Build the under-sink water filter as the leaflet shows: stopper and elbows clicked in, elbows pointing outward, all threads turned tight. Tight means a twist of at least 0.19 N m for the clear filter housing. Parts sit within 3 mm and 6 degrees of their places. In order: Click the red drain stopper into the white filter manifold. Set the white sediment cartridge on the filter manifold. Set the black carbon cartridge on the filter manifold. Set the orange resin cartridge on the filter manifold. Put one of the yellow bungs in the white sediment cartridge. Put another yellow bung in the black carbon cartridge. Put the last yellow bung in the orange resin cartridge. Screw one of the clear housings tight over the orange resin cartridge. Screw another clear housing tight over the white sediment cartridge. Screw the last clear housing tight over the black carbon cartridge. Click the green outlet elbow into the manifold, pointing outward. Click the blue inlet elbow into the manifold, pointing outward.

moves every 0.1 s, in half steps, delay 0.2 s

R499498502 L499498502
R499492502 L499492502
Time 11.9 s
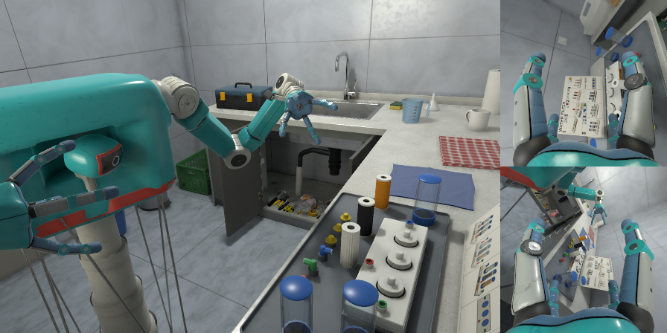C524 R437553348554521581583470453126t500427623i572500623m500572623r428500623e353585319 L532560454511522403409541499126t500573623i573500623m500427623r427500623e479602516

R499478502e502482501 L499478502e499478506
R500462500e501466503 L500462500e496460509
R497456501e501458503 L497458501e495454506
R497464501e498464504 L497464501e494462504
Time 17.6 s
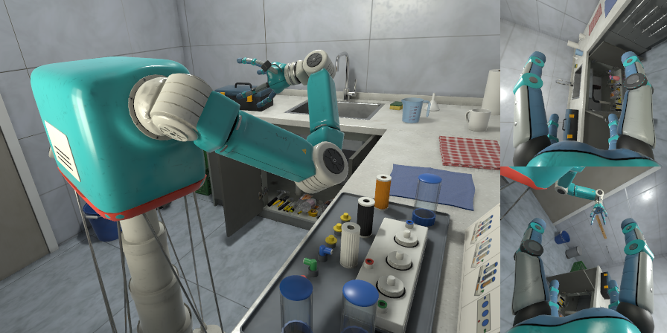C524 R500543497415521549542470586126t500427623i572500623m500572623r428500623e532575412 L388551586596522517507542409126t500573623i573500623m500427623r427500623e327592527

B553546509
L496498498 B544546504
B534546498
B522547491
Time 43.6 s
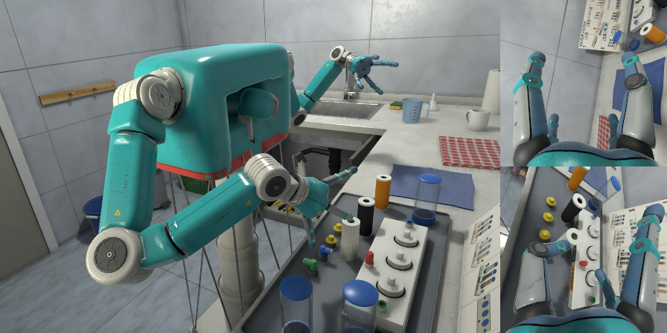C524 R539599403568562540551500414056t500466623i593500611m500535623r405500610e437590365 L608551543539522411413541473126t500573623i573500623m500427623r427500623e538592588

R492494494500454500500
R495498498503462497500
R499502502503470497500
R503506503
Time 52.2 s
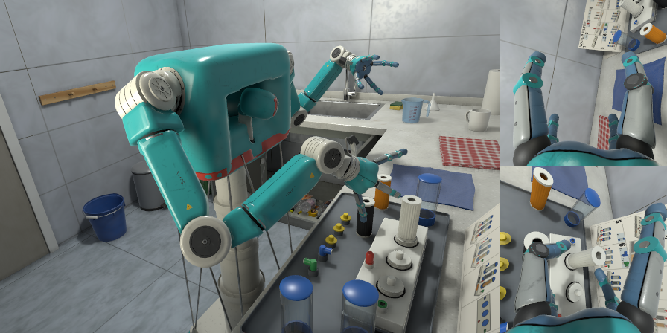C524 R570598423575559530538499408055t500466623i595500610m500534623r410500614e471596380 L608551543539522411413541473126t500573623i573500623m500427623r427500623e538592588

R466504527500486500500
R486508516500492500500r497500497
R499508508
hold
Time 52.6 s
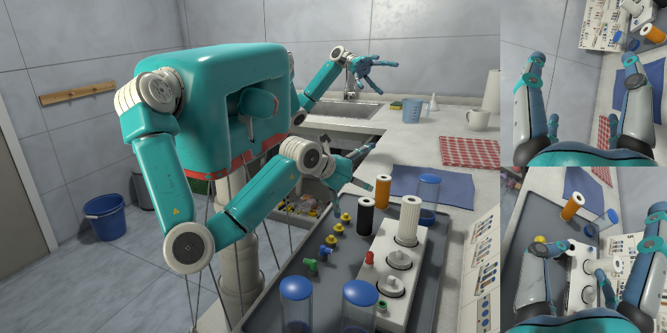C524 R558598431570558542551500414056t500465623i596500609m500534623r405500610e464597378 L608551543539522411413541473126t500573623i573500623m500427623r427500623e538592588

hold
hold
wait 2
R500498500
hold
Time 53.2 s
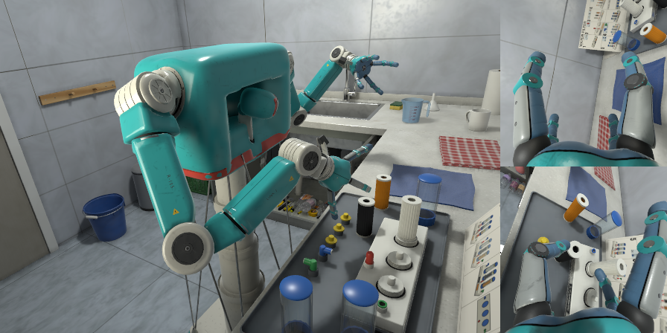C524 R558599432569558543553500415056t500465623i596500609m500534623r404500609e463597379 L608551543539522411413541473126t500573623i573500623m500427623r427500623e538592588

hold
R505510502
R512524508
R517540512
R522550514
R526548516
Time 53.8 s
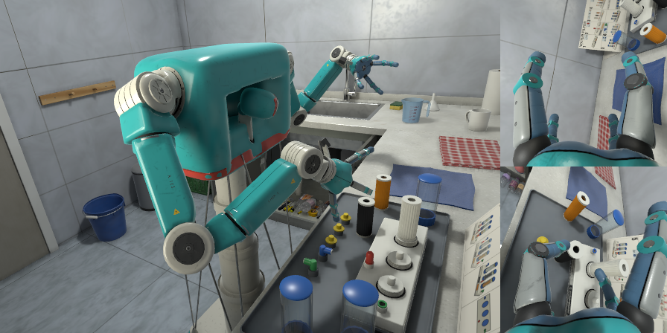C524 R559602433569558543553500415056t500465623i596500609m500535623r404500608e463598380 L608551543539523411413541473126t500573623i573500623m500427623r427500623e538592588

R524544515
R519534511
R514524508t500505500m500495500
R510514507t500506500
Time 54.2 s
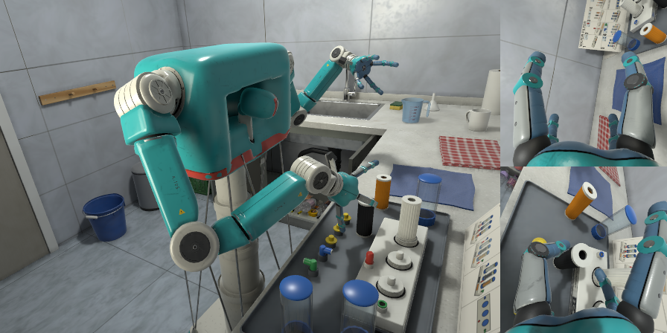C524 R564613436569558543553500415056t500465623i596500609m500535623r404500608e464601385 L608551543539523411413541473126t500573623i573500623m500427623r427500623e538592588

R506508505m500495500
Rt500506500m500495500
Rt500506500m500495500
Rt500506500m500495500
